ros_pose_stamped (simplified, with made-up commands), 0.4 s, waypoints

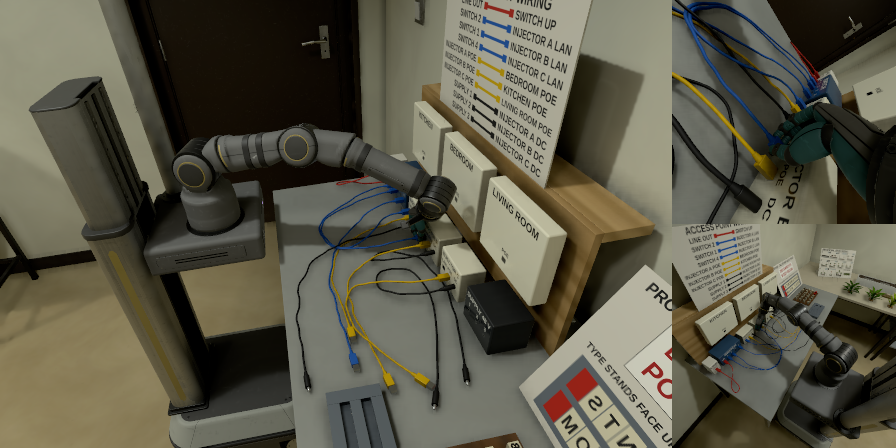R 572 -116 793, 12 0 -99, -5 100 0, 8, tips 15 31 104, 20 52 105, 6 52 105. Base. Camera 263 -939 1455, 9 81 -58, 98 -16 -7
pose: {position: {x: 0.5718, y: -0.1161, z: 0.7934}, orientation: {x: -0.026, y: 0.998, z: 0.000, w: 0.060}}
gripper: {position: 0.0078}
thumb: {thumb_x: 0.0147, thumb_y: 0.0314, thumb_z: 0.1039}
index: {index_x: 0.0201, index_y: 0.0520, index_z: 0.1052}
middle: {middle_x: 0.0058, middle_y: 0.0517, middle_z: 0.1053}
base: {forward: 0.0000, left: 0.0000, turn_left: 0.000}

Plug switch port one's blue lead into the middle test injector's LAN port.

pose: {position: {x: 0.5805, y: -0.1190, z: 0.7933}, orientation: {x: -0.022, y: 0.998, z: -0.003, w: 0.064}}
gripper: {position: 0.0000}
thumb: {thumb_x: 0.0192, thumb_y: 0.0701, thumb_z: 0.0782}
index: {index_x: 0.0167, index_y: 0.0294, index_z: 0.0953}
middle: {middle_x: 0.0041, middle_y: 0.0306, middle_z: 0.0938}
base: {forward: 0.0002, left: -0.0001, turn_left: 0.000}
